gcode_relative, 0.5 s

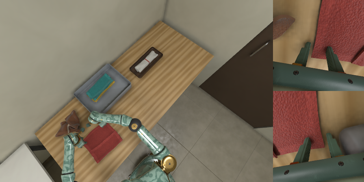R 699 -92 14, -7 2 -100, 100 -2 -7, 38. L 701 117 14, -7 -1 -100, -100 -4 7, 38. Base. Camera 388 -218 1180, 25 -22 -94, -71 -70 -2

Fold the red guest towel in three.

T1 G91 G1 X-4.6 Y-0.3 Z-0.1 A0.1 B0.3 C-0.1 S21.0
T2 G91 G1 X-3.7 Y0.1 Z-0.9 A0.0 B0.0 C0.0 S20.9
